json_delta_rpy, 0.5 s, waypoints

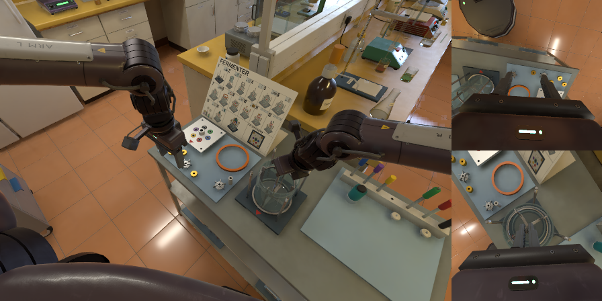R 530 -35 207, 34 25 -91, 58 -81 0, 7. L 428 277 273, 0 0 -100, 36 93 0, 61. Base. Camera 129 24 750, 60 18 -78, 29 -96 0

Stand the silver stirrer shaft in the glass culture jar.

{"right": {"position": {"x": 0.4, "y": -0.2, "z": -23.4}, "rotation": {"roll": -0.1, "pitch": 0.1, "yaw": 0.0}, "grip": 0.00}}
